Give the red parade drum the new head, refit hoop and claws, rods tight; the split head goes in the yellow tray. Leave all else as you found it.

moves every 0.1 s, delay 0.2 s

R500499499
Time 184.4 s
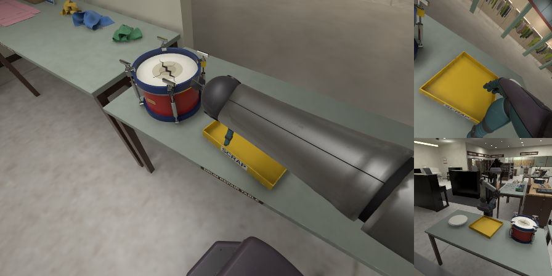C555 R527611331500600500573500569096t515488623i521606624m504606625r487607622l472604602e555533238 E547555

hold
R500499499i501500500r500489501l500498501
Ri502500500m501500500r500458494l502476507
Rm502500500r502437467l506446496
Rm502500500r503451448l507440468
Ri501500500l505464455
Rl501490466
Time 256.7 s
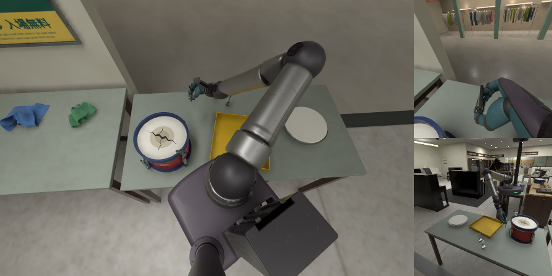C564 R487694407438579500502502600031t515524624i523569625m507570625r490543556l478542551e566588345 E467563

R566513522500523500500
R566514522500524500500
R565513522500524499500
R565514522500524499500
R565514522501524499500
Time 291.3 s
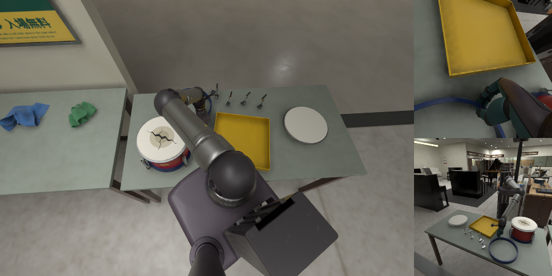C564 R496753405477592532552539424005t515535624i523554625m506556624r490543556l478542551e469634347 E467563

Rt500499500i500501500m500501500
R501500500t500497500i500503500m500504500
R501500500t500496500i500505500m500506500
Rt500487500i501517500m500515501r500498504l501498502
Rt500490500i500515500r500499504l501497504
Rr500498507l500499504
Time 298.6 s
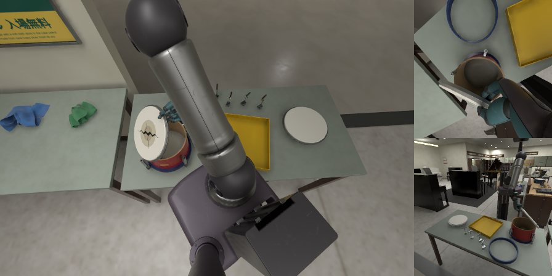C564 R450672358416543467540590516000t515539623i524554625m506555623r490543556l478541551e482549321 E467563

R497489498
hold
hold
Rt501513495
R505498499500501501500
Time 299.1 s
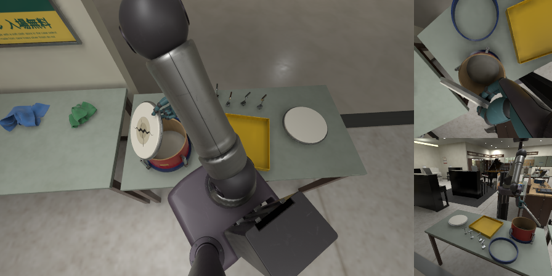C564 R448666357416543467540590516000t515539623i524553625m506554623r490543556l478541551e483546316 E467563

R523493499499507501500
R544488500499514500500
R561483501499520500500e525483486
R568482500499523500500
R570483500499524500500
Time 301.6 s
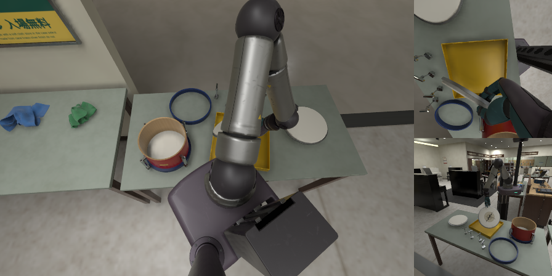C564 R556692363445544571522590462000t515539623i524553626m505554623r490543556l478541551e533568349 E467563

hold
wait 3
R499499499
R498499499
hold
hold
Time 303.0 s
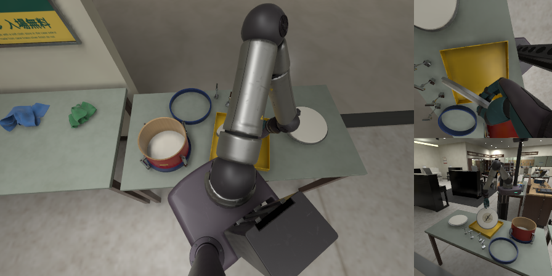C564 R558695363447544573522590462000t515539623i524553626m505554623r490543556l478541551e535572351 E467563

R496523503
R497518502t500510497i499496499m500495498
R500511499498500498500t500504499i500499499m500498499
R501506496495499496500t500499500i500501500m500501500
R504504494493499494500t500498500i500504500m500504500
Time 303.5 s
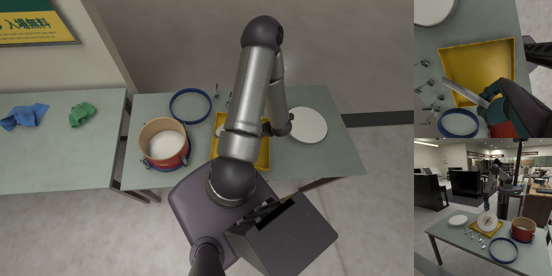C564 R556705365448543574522590463001t515538623i524553626m505554623r490543556l478541551e537580355 E467563

R506505491491499493500t500500499i500501500m500501500
R509511487491499493500t500498500i500502500m500502500
R513517483491499492500t500494500i500507500m500506501r500500501l500500501
R515525480491499493500t500481501i501519499m500519502r500499502
R515531479491499493500t500494501i500513499m501506502r500498506l501498505
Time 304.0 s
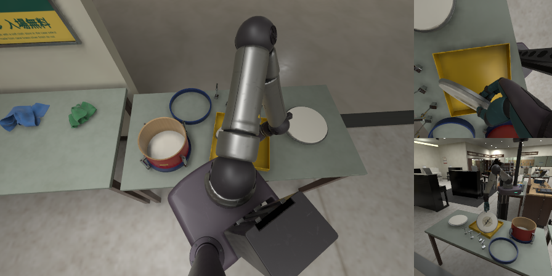C564 R558708362451554568530584455006t515536623i525557626m505557623r490543556l478541551e533581356 E467563

R514536480491499493500t500487500i498519498m501513501r500499504l501499504
R513539481490499492500t500496500i497510499m500505500e497537513
R511542483490499492500t500490500i497514499m500511500r500500502l500500502e496541512
R510545485490499492500t500493500e493542512
R508546487491499493500r500500502l500500502e493544510
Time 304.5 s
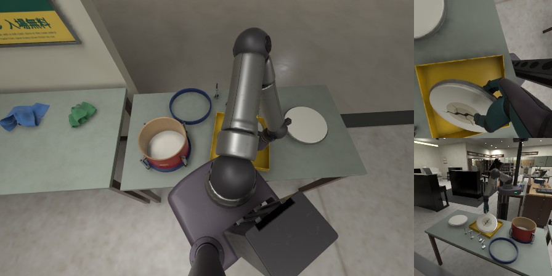C564 R564722354456567560539574445043t515520624i523582624m506574625r490541561l478540556e532594361 E467563

R507546489491499493500i500500501r500500502e493543508
R505544492491499493500i500498501r500500502l500500501
R503541494490499492500i500496501
R503533494488500491500i501495501r500499501
R504524492485500489500i502494501r500499501l501499501
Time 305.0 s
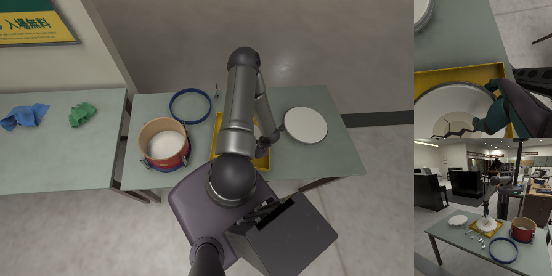C564 R568741350462578550546562437056t515513624i522588624m506580625r490541565l478540558e530610364 E467563

R505516491483500487500i501495500
R507510490482500486500i501496500
R508507489483500486500
R509503489484500486500
R509500488486500488500
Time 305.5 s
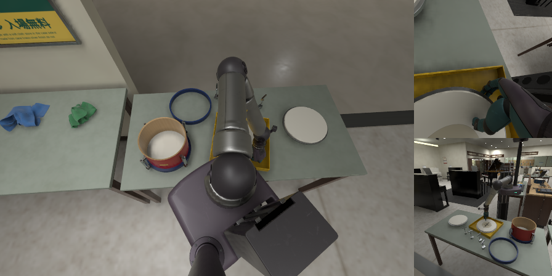C564 R570750346475592531554540426052t515513624i523581625m506580625r490540566l479539559e517620365 E467563

R508496489488500490500
R507496492
hold
hold
hold
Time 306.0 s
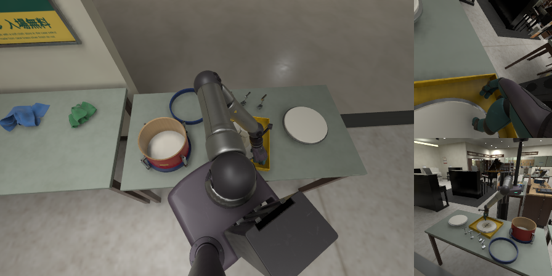C564 R574750341488598515559519421052t515513624i524580625m506580625r490540566l479539559e502630362 E467563

hold
R501483498
R503467497500501500500t500504500i500497500m500496500
R511457498502503501500t500505500i500498500m500498500
R521460498504507503500t500503500i500498500m500497500
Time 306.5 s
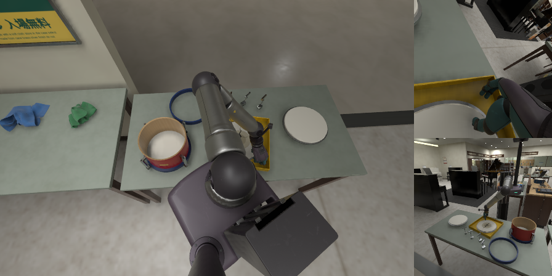C564 R574746341489598514559518421050t515514624i524579625m506579625r490540566l479539559e501627362 E467563

R539472501508512505500t500505500i500497500m500497500e551471508
R556484503512518507500t500500501i500499500m500499500e575481505
R568496505515522508500t500499500e590491500
R573503505517523508500e596498492
R574507505518524507500e594502485
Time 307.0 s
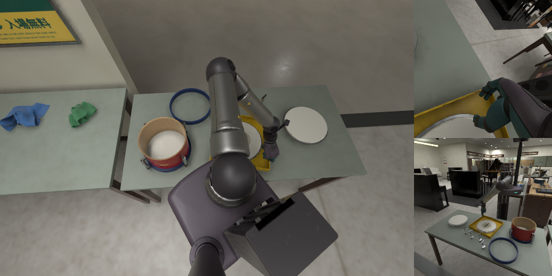C564 R590736342486595527542531415044t515518625i524576625m506576625r490540566l479539559e521616365 E467563

R573509505519524505500
R572510505519524504500
R572510505520524503500
R571510505520524501500e566516465
R570510505519524500500
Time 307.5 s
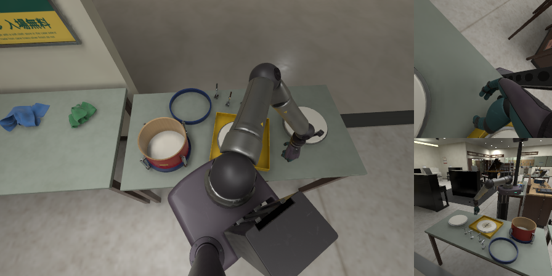C564 R619739346493584554511555417045t515517624i524577625m506577625r490540566l479539559e556618356 E467563

R565511507518522499500
R558514509516519498500
R542517515512514498500
R527520518
R512516515503504499500
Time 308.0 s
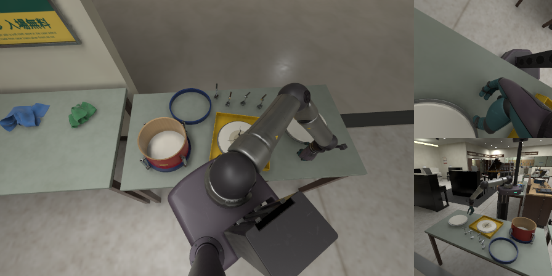C564 R645744351511569572489573432045t515517624i524577625m506577625r490540566l479539559e575627342 E467563

R504509509
hold
hold
hold
hold
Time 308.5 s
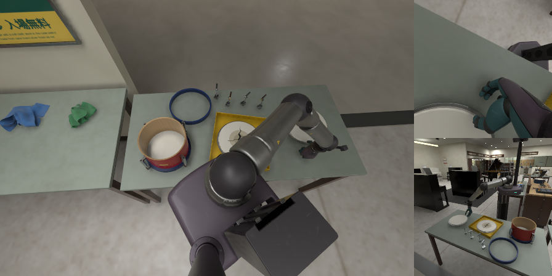C564 R648748355515567573487575435045t515517624i524577625m506577625r490540566l479539559e577632340 E467563

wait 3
R499499500
hold
hold
R500500507
R501500513
R501500518
R502500519
R502500516
R501500513t500505500i500495500m500495500
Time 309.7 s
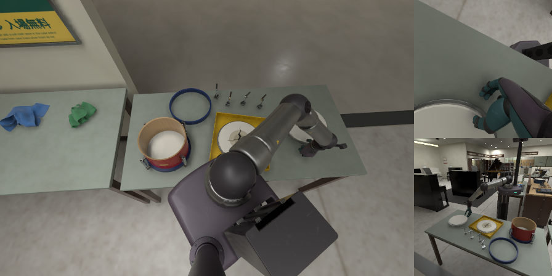C564 R648748359515567573487575435045t515517624i524577625m506577625r490540566l479539559e576633340 E467563

R501500508
R500499505i500495500m500495500
R500499503t500504500i500495500m500495500
Ri500495500m500495500
Rt500503500i500495500m500495500
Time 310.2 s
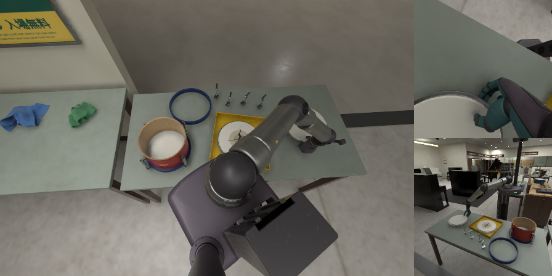C564 R649748363515567573487574435035t515522624i524571625m506571625r490540566l479539559e576635340 E467563

Rt500504500i500495500m500495500
Rt500504500i500495500m500495500
Rt500499500i500501500m500498500
Rt500506499i499497499m500498499
Rt501514497i499494498m500495498r500500497l500500498
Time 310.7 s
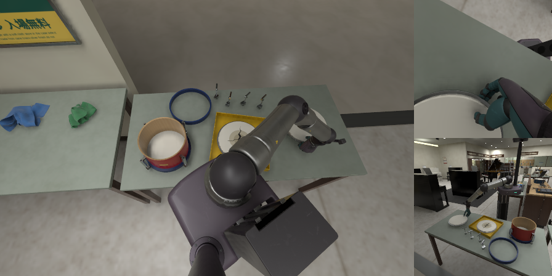C564 R649748364514567573487575435026t515524625i524566626m506564626r490540566l479539559e576635340 E467563

Rt502518495i499491497m500493496l501500497
Rr500500497
R499495499t501517496i499491498m500492497r500500497l501501497
R499488500500500500500r500500497
R500479502502500500500r500500497l500500498e497485506
R500473503504500499500m499492497r500500497l500500498e498479507
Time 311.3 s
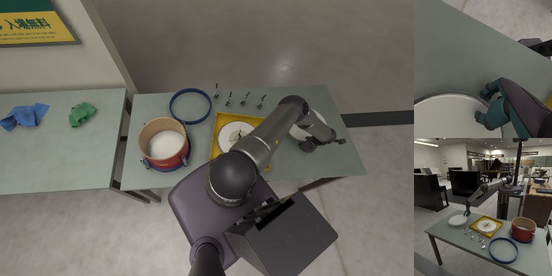C564 R649748364515566573487575435022t515527624i524564625m507564625r490540561l479540555e576634341 E467563

R501467505508500498500e501472505
R501465507512500498500t502517495i499491498m499492497r500501498l500501498e504467501
R502462510516500497500
R502462512518500496500i499491498m500495499
R503461514519500496500r499501499l500501499
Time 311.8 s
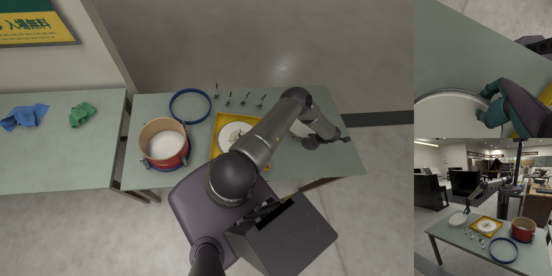C564 R650736366516558580489581443010t515534623i523560625m506557623r490540558l479540552e576623342 E467563

R502462515520500496500i499493498m500497500
R502460513517500497500i499493498m500497499r500501499
R501458509512500498500t501508498i499496499m500495498r500502499e501471496
R501455505i500498500
R500454502t501509497i500497499m499495498
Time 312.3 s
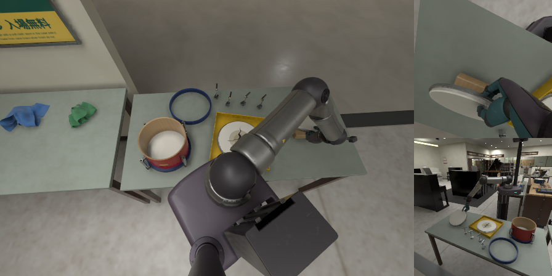C564 R651720372518536592493593465000t515539622i523553623m506554623r490542557l478542551e580609338 E467563

R499460500m499494498
R499474500t501510497i499496499
hold
hold
Rt500512496m500494497
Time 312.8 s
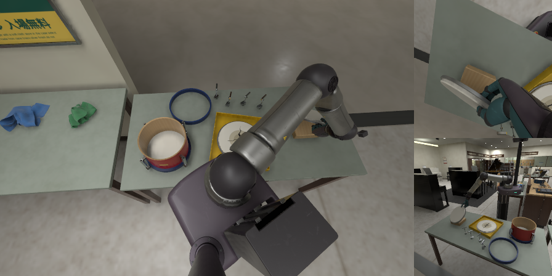C564 R651705373519533593493595468000t516538623i523553624m505552623r490543556l478542551e578599339 E467563

hold
R496497499501499499500
R479491497501493499500i500495499m500493497
R459483495500487500500
R444477494500482500500e480468507
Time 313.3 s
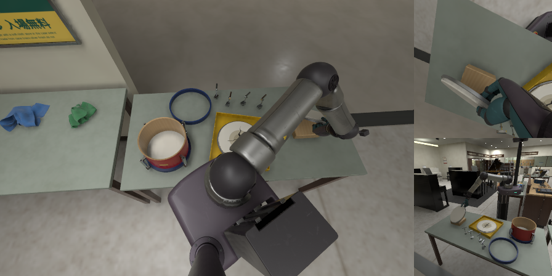C564 R651705373518532593494595468000t516538623i523553624m506553623r490543556l478542551e577598339 E467563

R437473494500480500500
R435473494500479500500i499497499m499492496
R435473494500479500500
R434473494500479500500
R434473495500478500500e472467502
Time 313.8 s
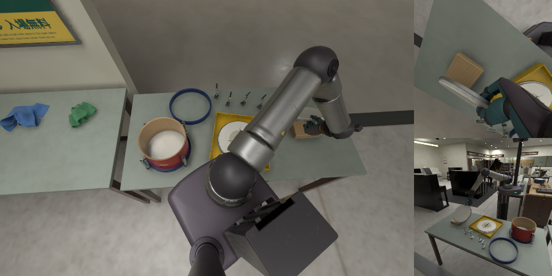C564 R628696371495533594502594467000t516538623i523552625m507552623r490543556l478542551e568584341 E467563

R433474495500478500500e470469502
R433476495500478500500e470471501
R433478494500478500500e470472499
R433479494500478500500e469473498
R433479494500478500500e468473497
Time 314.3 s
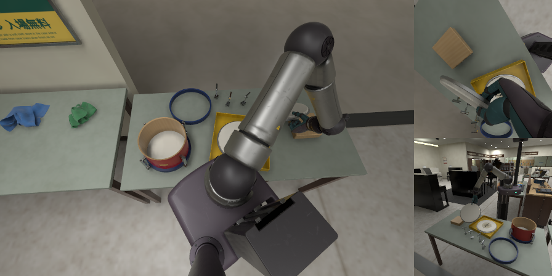C564 R601686369469533589512594469000t516538623i523552625m506552623r490543556l478542551e556571342 E467563

R432480495500478500500e467473495
R432480495500478500500t499513496i499498499m499492495e466474494
R432481495500478500500e465474492
R432480495500478500500e464475490
R432480495500478501500e463475487
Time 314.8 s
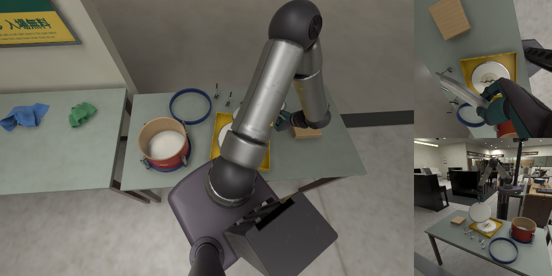C564 R573678367444534575521594473000t515538624i523552625m506552623r490543556l478542551e543560340 E467563

R431480495500478501500
R431480495501478500500
R432480495501478500500
R432481496500478500500t499512495i500497499m499491495
R432481496500478500500
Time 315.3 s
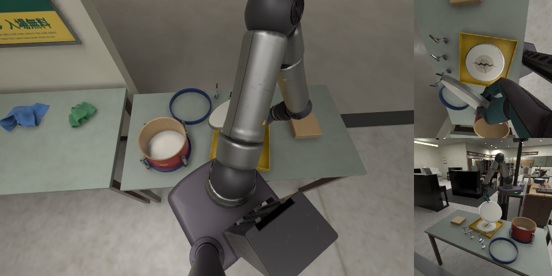C564 R545670365424534555528594480000t515538624i523553625m506552623r490543556l478542551e528550333 E467563

R431482496500478500500
R431485496500478500500
R430488496500478500500
R430492495500478500500
R429495495500478500500
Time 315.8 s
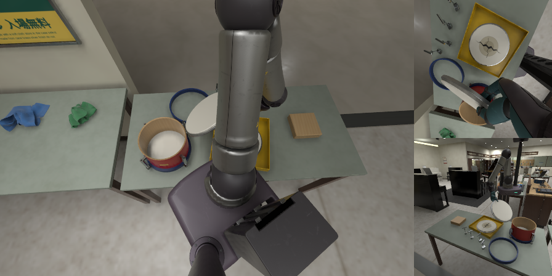C564 R517663362411535530533594489000t515538624i523552625m506552623r490543556l478542551e515542323 E467563

R429497496500478500500e473498491
R428498496500478500500i500499500
R428499496500478500500
R428499496500477501500
R428499496500477501500
